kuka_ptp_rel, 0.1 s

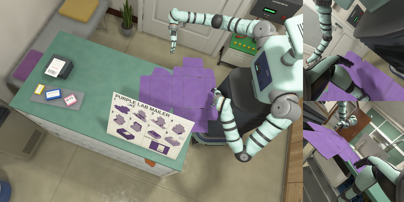R joints 46 47 -16 58 143 -109 -49, 540 -298 924, 2 35 -94, 8 93 35, 81, tips 12 -10 103, 18 89 104, 4 89 105. L joints 32 42 -33 133 102 -94 -6, 308 71 926, 10 -9 -99, 22 97 -6, 81, tips 12 11 103, 18 -86 105, 4 -90 105. Torso joints 266. Base. Camera 784 575 2101, -8 -38 -92, -100 1 8

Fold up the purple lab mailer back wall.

R: PTP_REL {A1 0.03, A2 -0.02, A3 -0.01, A4 -0.06, A5 -0.01, A6 -0.01, A7 -0.01}
L: PTP_REL {A1 0.68, A2 -1.64, A3 -2.03, A4 -1.53, A5 -0.96, A6 -0.55, A7 -1.75}
